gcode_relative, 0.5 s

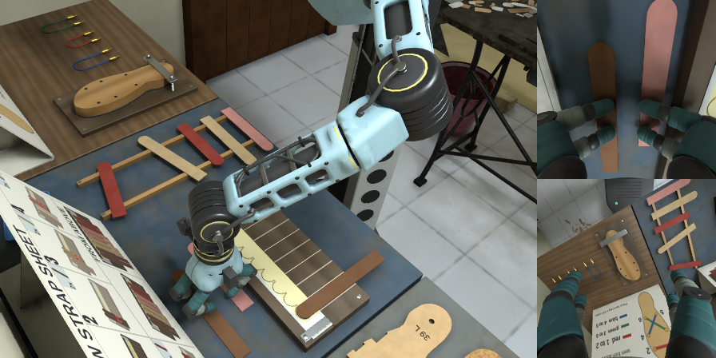R 489 -28 1149, 0 0 -100, 0 100 0, 112, tips 19 -66 131, 19 66 131, -19 66 131, -19 -66 131. L 405 520 815, 1 0 -100, -90 -44 -1, 26, tips 19 21 109, 19 -21 109, -19 -21 109, -19 21 109. Base. Camera 474 974 1590, -21 -66 -72, -97 24 6

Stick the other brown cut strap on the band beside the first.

T2 G91 G1 X19.4 Y9.3 Z12.1 A0.0 B0.0 C0.0 S28.0
T2 M100 (thumb) 0.0 0.2 -0.1
T2 M100 (ring) 0.0 0.5 -0.6
